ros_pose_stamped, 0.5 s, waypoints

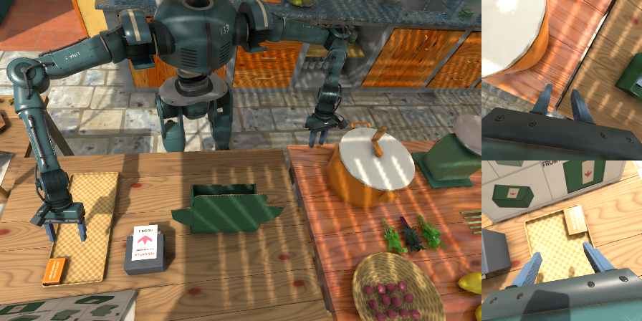R 478 -574 98, 44 -16 -88, -34 -94 0, 80. L 458 341 210, 25 0 -97, 0 -100 0, 36. Base. Camera 934 -288 1023, -49 31 -81, 38 92 12
right_pose: {position: {x: 0.4783, y: -0.5739, z: 0.0984}, orientation: {x: 0.956, y: -0.166, z: 0.239, w: 0.042}}
right_gripper: {position: 0.0799}
left_pose: {position: {x: 0.4582, y: 0.3413, z: 0.2099}, orientation: {x: 0.992, y: 0.001, z: 0.125, w: 0.001}}
left_gripper: {position: 0.0361}
base: {forward: 0.0000, left: 0.0000, turn_left: 0.000}

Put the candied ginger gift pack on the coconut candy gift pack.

right_pose: {position: {x: 0.4823, y: -0.6266, z: 0.0972}, orientation: {x: 0.952, y: -0.164, z: 0.255, w: 0.048}}
left_pose: {position: {x: 0.4580, y: 0.3412, z: 0.2096}, orientation: {x: 0.992, y: 0.001, z: 0.125, w: 0.001}}
base: {forward: 0.0001, left: 0.0000, turn_left: 0.000}
